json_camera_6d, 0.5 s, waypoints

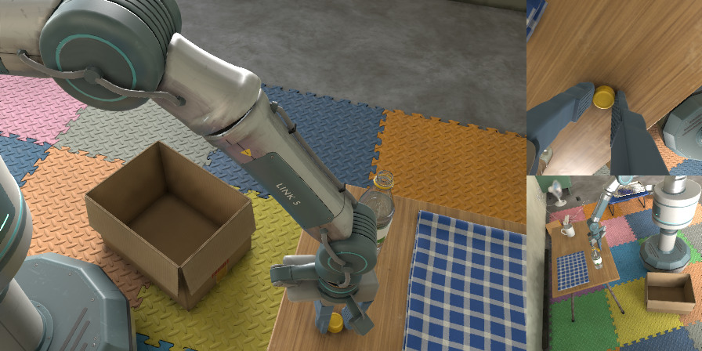R 106 246 836, -2 66 75, -99 9 -11, 30. Camera 1321, 2 -66 -75
{"arm": {"position": [0.106, 0.246, 0.836], "rotation": [0.142, 0.746, -0.650, -0.990, 0.091, -0.112], "gripper": 0.030}}

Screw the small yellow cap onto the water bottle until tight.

{"arm": {"position": [0.105, 0.233, 0.821], "rotation": [0.142, 0.746, -0.651, -0.990, 0.090, -0.113], "gripper": 0.000}}
